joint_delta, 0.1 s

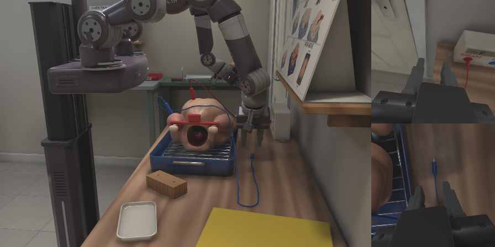R joints 11 67 1 89 46 35 -137, 508 -181 925, 4 41 -91, 100 -9 0, 37. L joints 20 38 38 95 -24 -45 -1, 557 298 1003, 79 -2 -61, -8 -99 -8, 34. Torso joints 850. Base. Camera 362 -1220 1283, -5 96 -27, 100 5 -2

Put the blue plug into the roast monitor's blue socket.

R483552503447520496491500 L500500501500501499499500 B500500500
